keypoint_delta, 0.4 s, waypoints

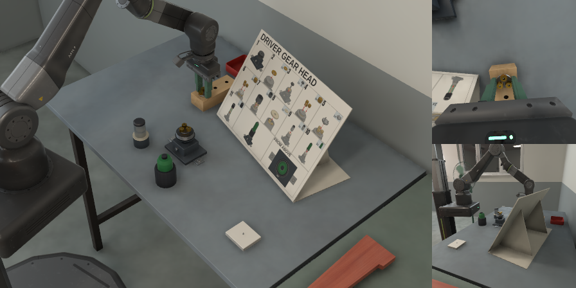R -38 1189 1557, 0 100 0, -63 0 78, 32. Base. Camera 2022, 0 67 74, 100 0 0

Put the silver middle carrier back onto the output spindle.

R498475494494500508507500491 B500500500
